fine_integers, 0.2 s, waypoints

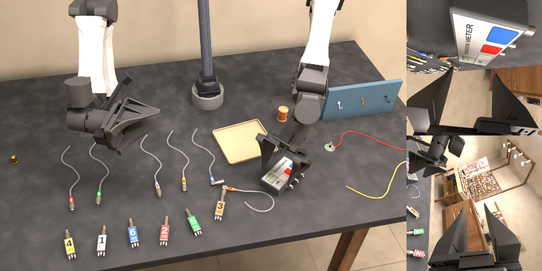R 325 -186 258, 51 86 10, 6 -15 99, 36. L 381 102 58, 43 -56 -70, 79 61 0, 75. Camera 1065 -229 939, -69 14 -71, 20 98 0
32545,-18573,25806,6320,18215,20906,3584,38118,10182,5759,10630,21482,-4399,7500

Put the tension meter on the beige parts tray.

32540,-18567,25789,6352,18224,20916,3584,38256,10157,5483,10551,21552,-4357,7492
